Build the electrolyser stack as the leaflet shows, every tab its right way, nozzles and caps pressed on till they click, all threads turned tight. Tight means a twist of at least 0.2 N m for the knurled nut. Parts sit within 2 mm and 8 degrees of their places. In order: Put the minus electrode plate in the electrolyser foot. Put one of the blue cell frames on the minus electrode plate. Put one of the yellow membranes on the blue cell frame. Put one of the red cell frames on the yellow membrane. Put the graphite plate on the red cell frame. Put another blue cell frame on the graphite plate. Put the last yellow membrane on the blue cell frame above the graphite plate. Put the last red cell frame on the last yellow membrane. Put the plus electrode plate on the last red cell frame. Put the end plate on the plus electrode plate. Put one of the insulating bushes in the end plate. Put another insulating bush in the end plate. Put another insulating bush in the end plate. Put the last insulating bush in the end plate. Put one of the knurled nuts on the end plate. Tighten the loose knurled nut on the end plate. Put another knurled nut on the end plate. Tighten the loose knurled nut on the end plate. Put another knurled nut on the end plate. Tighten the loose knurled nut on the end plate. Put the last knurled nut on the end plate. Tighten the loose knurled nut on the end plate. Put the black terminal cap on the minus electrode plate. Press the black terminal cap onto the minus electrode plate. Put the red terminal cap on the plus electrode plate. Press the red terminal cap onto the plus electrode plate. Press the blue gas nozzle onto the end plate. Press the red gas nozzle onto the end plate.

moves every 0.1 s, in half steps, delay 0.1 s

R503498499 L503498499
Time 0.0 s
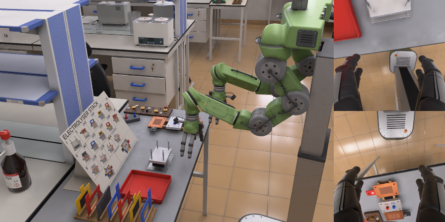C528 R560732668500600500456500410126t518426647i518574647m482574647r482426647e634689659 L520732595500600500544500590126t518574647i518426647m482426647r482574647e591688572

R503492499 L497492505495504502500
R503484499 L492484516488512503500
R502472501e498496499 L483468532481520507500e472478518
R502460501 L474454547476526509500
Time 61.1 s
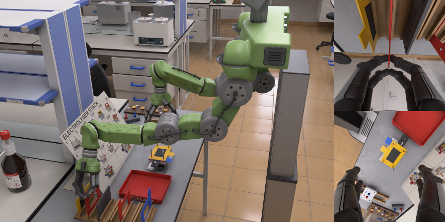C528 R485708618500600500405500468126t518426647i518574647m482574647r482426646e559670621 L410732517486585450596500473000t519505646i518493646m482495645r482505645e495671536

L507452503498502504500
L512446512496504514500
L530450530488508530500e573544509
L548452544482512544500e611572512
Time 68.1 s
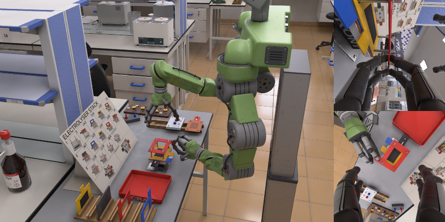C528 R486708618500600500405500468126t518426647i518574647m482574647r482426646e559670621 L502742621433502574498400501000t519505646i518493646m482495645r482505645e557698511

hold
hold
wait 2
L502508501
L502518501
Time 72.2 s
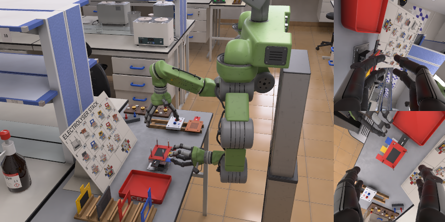C528 R485708618500600500405500468126t518426647i518574647m482574647r482426646e559670621 L496738586403510524484404475018t519517647i518483646m482483646r482516647e552696504

L413476420492438470500
L407478420492446465500
L403478420492454461500
L398480420494464455500
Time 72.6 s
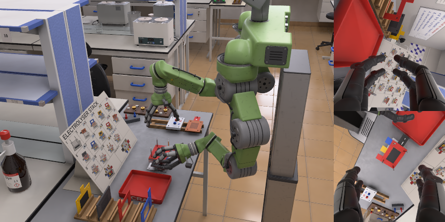C528 R486708618500600500405500468126t518426647i518574647m482574647r482426646e559670621 L478734568407530480476407473018t519517647i518483646m482483646r482516647e559694510

L397480422494474451500
L398480426494484446500
L399482431490492440500
L408484437490500436500
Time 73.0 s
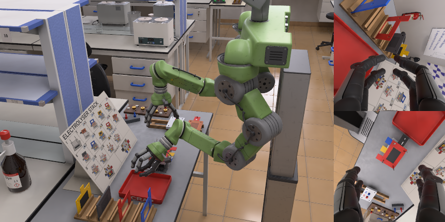C528 R486708618499600500405500468126t518426647i518574647m482574647r482426646e559670621 L455731550432562460446421471018t519517647i518483646m482483646r482516647e554691527

L418486444493508435500
L429490449501520436500
L438494454508530440500
L448496456515536448500
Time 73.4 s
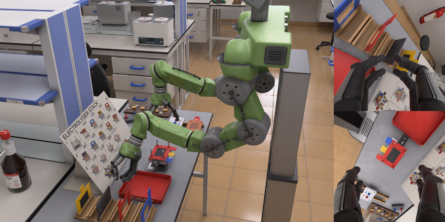C528 R485708618500600500405500468126t518426647i518574647m482574647r482426646e559670621 L438731539464586463413455480018t519517647i518483646m482483646r482517647e530684535

L453500458522542453500
L459506461526546459500
L463510465528550464500
L471510473527544471500
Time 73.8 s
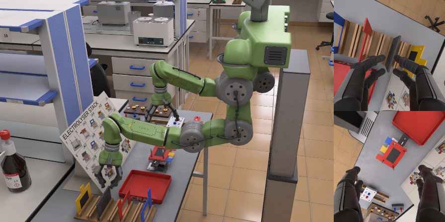C528 R486708618499600500405500468126t518426647i518574647m482574647r482426646e559670621 L430732531485597482401485502018t519517647i518483646m482483646r482517647e516678532

L481506480521534479500
L490504489514520489500
hold
L504498500500502500500
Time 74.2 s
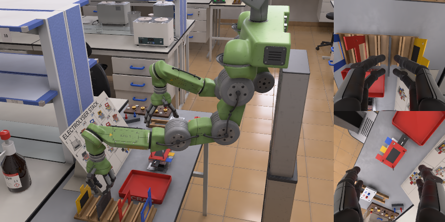C528 R485708618500600500405500468126t518426647i518574647m482574647r482426646e559670621 L425734527500600500404500526018t519517647i518483646m482483646r482517647e503672527

L504496502
L501496503499500502500
L501504503
L502516501
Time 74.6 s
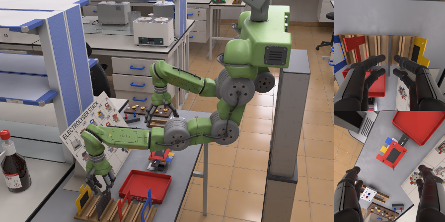C528 R486708618500600500405500468126t518426647i518574647m482574647r482426646e559670621 L425734527500600500404500527018t519517647i518483646m482483646r482517647e503672527

L503526499
L503530499
L504528500
L504522500
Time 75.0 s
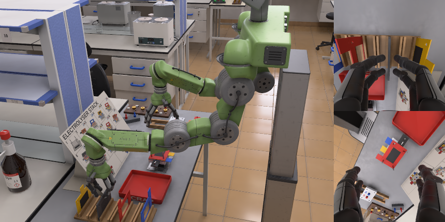C528 R485708618500600500405500468126t518426647i518574647m482574647r482426646e559670621 L425739527500600500404500527018t519517647i518483646m482483646r482517647e503674527

L504516502
hold
L502500501
hold
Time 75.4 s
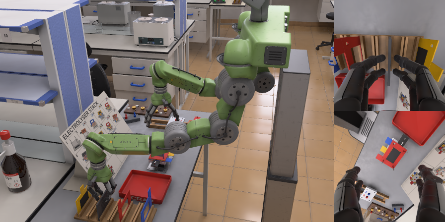C528 R485708618500600500405500468126t518426647i518574647m482574647r482426646e559670621 L425743527500600500404500527018t519517647i518483646m482483646r482517647e503676527

hold
hold
hold
L504496502
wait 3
Lt500495500i500504500m500504500r500494500
hold
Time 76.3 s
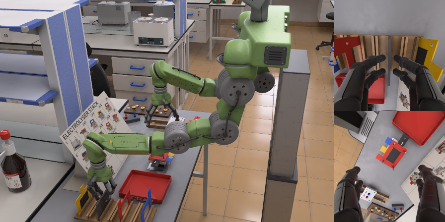C528 R485708618500600500405500468126t518426647i518574647m482574647r482426646e559670621 L425743527500600500404500527017t519517647i518484646m482483646r482516647e503676527

Lt500495500m500504500
Lt500495500i500504500m500505500r500494499
Lt500495500i500504501r500494500
Lt500495500m500505500
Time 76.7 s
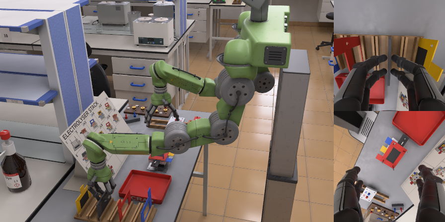C528 R485708618500600500405500468126t518426647i518574647m482574647r482426646e559670621 L425743527500600500404500527006t519510647i518488646m482489646r482510647e503675527

Li500502500m500499500r500500499
Lt500491496i500513494m500514494r500487493
Lt500483490i500526485m500526485r500475485
Lt500477485i500534478m500535478r500467478
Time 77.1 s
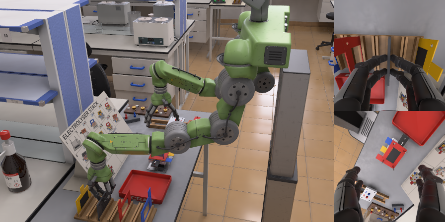C528 R485708618500600500405500468126t518426647i518574647m482574647r482426646e559670621 L425743527500600500404500527001t519507647i518490647m482490646r482507646e503675527

Lt500478486m500533479r500468479
hold
Lr500469480
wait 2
L504484502
L504472502
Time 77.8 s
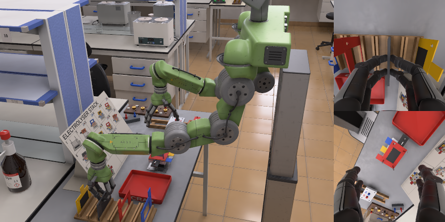C528 R485708618500600500405500468126t518426647i518574647m482574647r482426646e559670621 L425742527500600500404500527000t519506646i518491646m482491646r482506645e503675527

L502464501
L502462501
L505456503497500501500
L509454509496498505500
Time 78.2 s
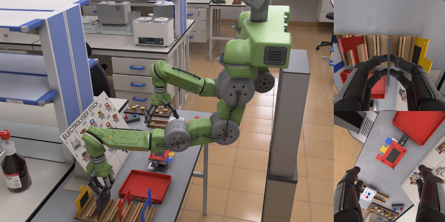C528 R485708618500600500405500468126t518426647i518574647m482574647r482426646e559670621 L425734527499600499404499527000t519506646i518491646m482491646r482506645e504673527

L522462523486494516500
L538474542478488529500
L557484562473484540500
L569488574475480550500
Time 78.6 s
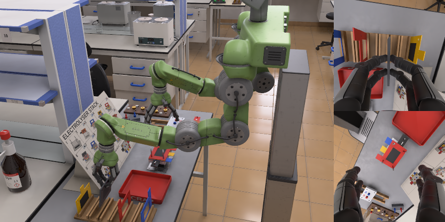C528 R485708618500600500405500468126t518426647i518574647m482574647r482426646e559670621 L430729533484598488403487522000t519506646i518491646m482491646r482506645e513676531

L579492581484482559500
L584498585493486563500
L587500584506492562500
L587502584516500560500
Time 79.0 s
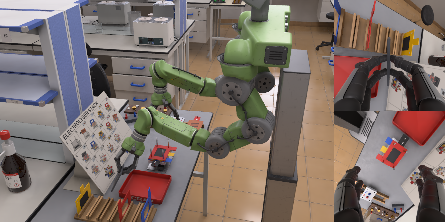C528 R486708618500600500405500468126t518426647i518574647m482574647r482426646e559670621 L446727550447581474415449513000t519506646i518491646m482491646r482506645e543686532

L588500585520506556500
L590500586521510549500
L590502586521516545500
L588502587522518543500
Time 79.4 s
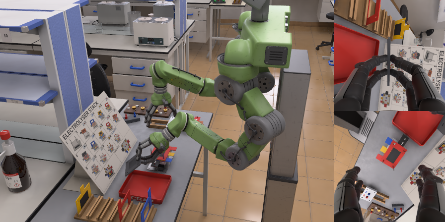C528 R486708618500600500405500468126t518426647i518574647m482574647r482426646e559670621 L464725568419558487441419507000t519506646i518491646m482491646r482506645e562690518

L588502587521522541500
L588504587520526538500
L585506588518528537500
L582506589516528536500
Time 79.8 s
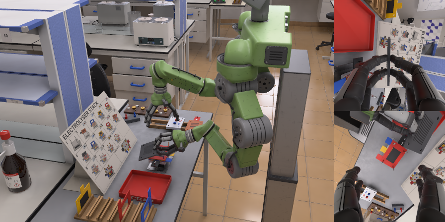C528 R485708618500600500405500468126t518426647i518574647m482574647r482426646e559670621 L481725587406532508468405501000t519506646i518491646m482491646r482506645e559693508

L573508585510526535500
L561510577504522535500
L542510561499514530500
L525506542498508523500
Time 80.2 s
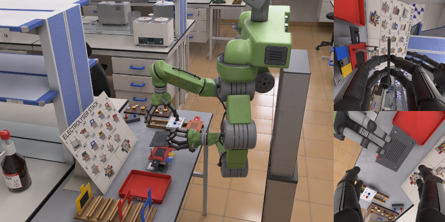C528 R485708618500600500405500468126t518426647i518574647m482574647r482426646e559670621 L496726606404505526495400499000t519506646i518491646m482491646r482506645e553699516

L511504523498504514500
hold
hold
hold
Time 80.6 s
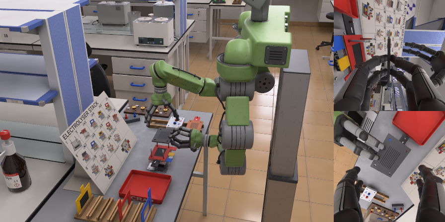C528 R485708618500600500405500468126t518426647i518574647m482574647r482426646e559670621 L497726609404499528501400500000t519506646i518491646m482491646r482506645e553700519

hold
hold
L501500498
hold
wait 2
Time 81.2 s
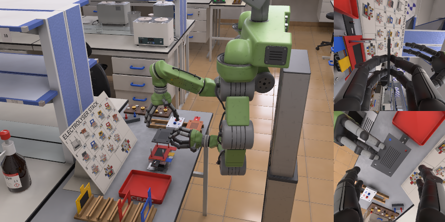C528 R485708618500600500405500468126t518426647i518574647m482574647r482426646e559670621 L497726608404499528501400500000t519506646i518491646m482491646r482506645e553700519

R504500495500486500500
R503502493500472500500e498512499
R505502489500454500500e496514498
R505504485501442498500e495516496 Lt500479488i500533478r500469481e499496502
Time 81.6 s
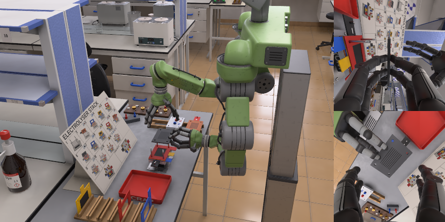C528 R486709617500600500413500451126t518426647i518574647m482574647r482426646e558672621 L497727608404499528501400500000t519506646i518491646m482491646r482506645e553701519

R506504483501436498500
R506504483500436500500
R506506483498436499500
R506506483500438500500
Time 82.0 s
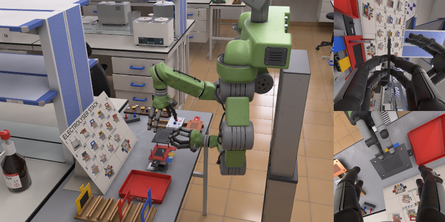C528 R486710614500600500440500420126t518426647i518574647m482574647r482426646e558674620 L497727608404499528501400500000t519506646i518491646m482491646r482507646e553700519

R505514485501448498500
R505522489501462498500
R503538495500478500500e507522499
R503550497e513522501
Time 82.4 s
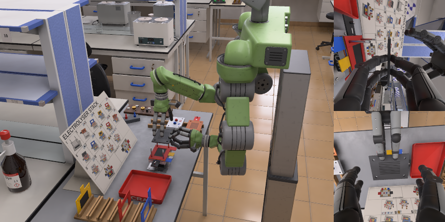C528 R487714611501600501471501404126t518426647i518574647m482574647r482426646e558677619 L497726608404499528501400500000t519506646i518491645m482491646r482507646e553700519

R503548499e513518501
R502536501e508514502 L503498499e500500500
R503528499e506512501 Le501492503
R503524499e508508502
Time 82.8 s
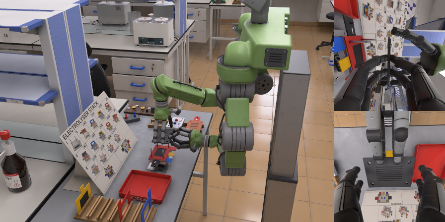C528 R487723611501600501473501404126t518426647i518574647m482574647r482426646e560681619 L497727608404499528501400500000t519506646i518491645m482491646r482507646e553701519

Re504504500
R504504502
hold
hold
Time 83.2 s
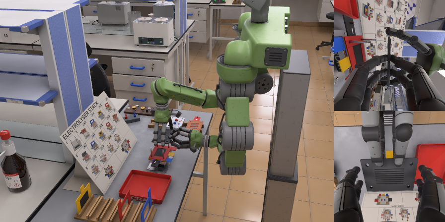C528 R487726611501600500473501404126t518426647i518574647m482574647r482426646e561682619 L497726608404499528501400500000t519506646i518491645m482491646r482507646e553700519

Rt500503500i500497500m500497500r500503500
Rt500508500i500492500m500492500r500509500
Ri500495501m500495501r500505501
Rt500507502i500489503m500489503r500511503
Rt500515503i500475504m500475504r500524504
Rt500525504i500459503m500459503r500541503
